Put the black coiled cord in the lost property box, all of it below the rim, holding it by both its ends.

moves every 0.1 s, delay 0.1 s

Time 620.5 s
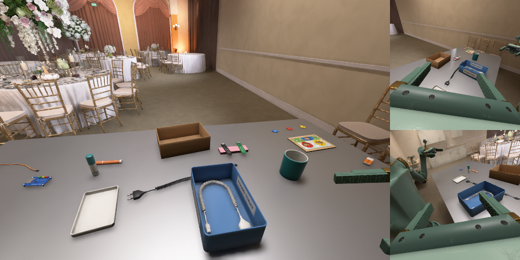C529 R564556297406527520521500598110e618597240 L413540306570513571569512429110e383598235

hold
B502498502
B506495505
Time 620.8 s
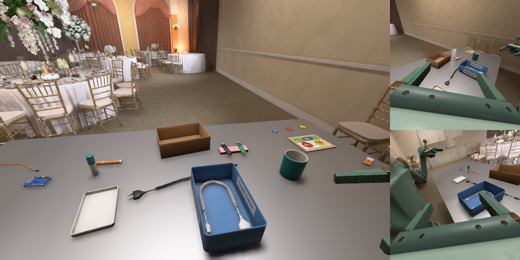C528 R564556297406527520521500598110e618597240 L413541306570513571569512429110e383598235

B510492507
L501500501 B509493506
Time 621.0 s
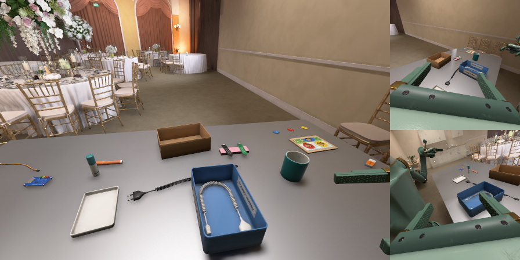C528 R564556297406527520521500598110e618597239 L413540306570513571569513429110e383598235

hold
hold
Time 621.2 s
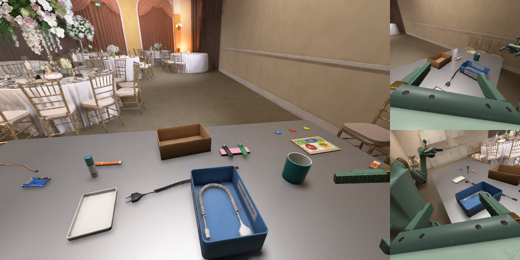C529 R564557297406527520521500598110e618596239 L413541305570514571569512429110e383598234

R499498497 B501499501
B502498502
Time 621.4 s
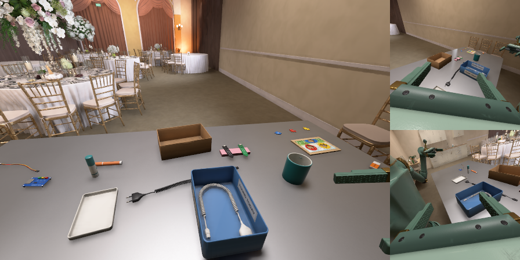C528 R564556297406527520521500598110e618597240 L413540306570513571569513429110e384598235

B503498502
B503497503
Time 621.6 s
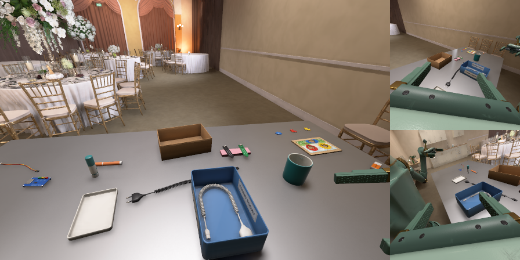C529 R564557297406527520521500598110e618596239 L413541305570514571569512429110e383598234

B504497503
B505496504
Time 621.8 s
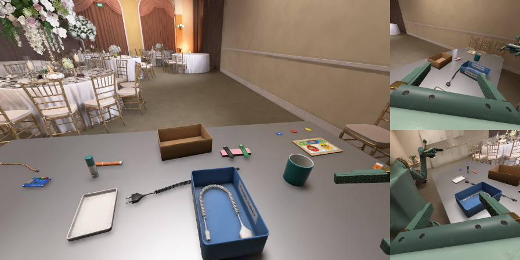C529 R564556297406527520521500598110e618597240 L413541305570513571569512429110e383598235

B505496504
B506495505
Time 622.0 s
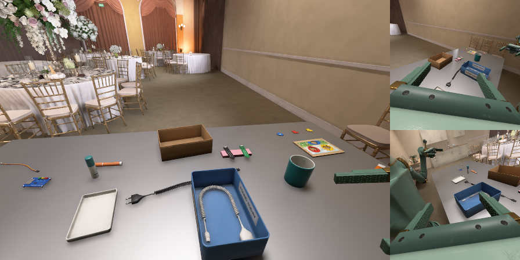C529 R564556297406527520521500598110e618596239 L413541305570513571569512429110e383598235

B506495505
B507494505
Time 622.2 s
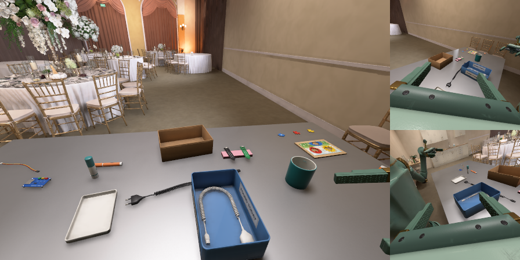C528 R564556297406527520521500598110e618597239 L413540306570513571569512429110e383598235

B507494505
B508494506
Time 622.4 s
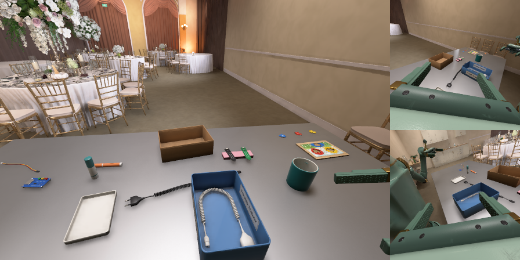C528 R564556297406527520521500598110e618597239 L413541306570513571569512429110e383598235

B508494506
B508493507
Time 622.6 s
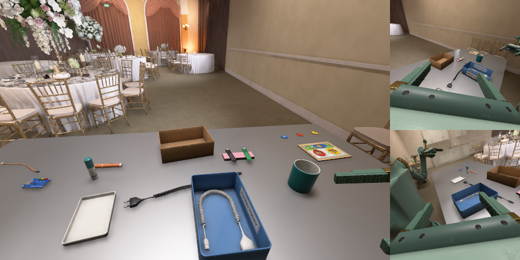C528 R564556297406527520521500598110e618597239 L413540306570513571569513429110e383598235

B508493507
B508493506
